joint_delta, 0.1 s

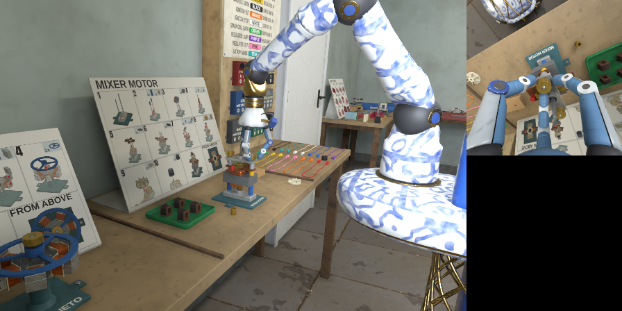R joints -52 37 -56 107 37 55 -55, 494 74 159, 0 -1 -100, 83 56 0, 32, tips 0 -24 146, 21 12 147, -21 11 147. Torso joints 554. Base. Camera 53 994 412, 47 -85 -25, -87 -49 3

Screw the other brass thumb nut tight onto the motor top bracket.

R501500501499498501497500t500501500i500500499m500501500 B500500500
